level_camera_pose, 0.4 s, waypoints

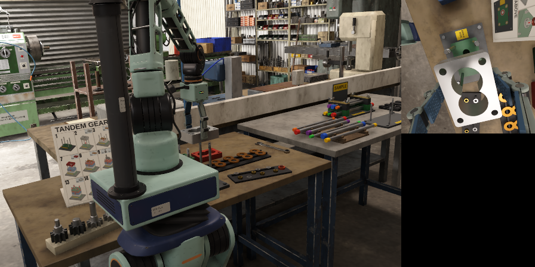R -37 388 1380, 0 100 0, -57 0 82, 85. Base. Camera 608, -1 27 96, 100 5 0
R491597595500600500443500582085 B500500500

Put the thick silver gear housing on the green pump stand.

R486599592500600500444500583075
